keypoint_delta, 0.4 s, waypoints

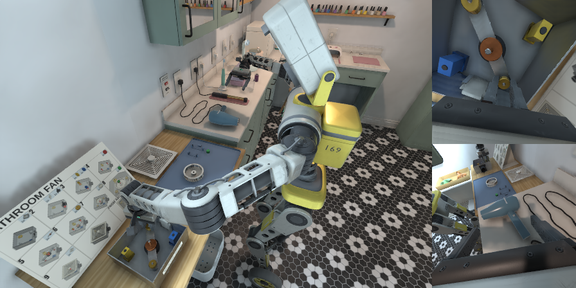R 117 533 1193, -44 57 -69, -85 0 53, 110. L -256 722 379, 0 100 0, -97 0 23, 23. Base. Camera 773, 0 64 76, 100 0 0

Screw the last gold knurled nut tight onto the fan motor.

R500500500 L500500500526500524474500476 B500500500
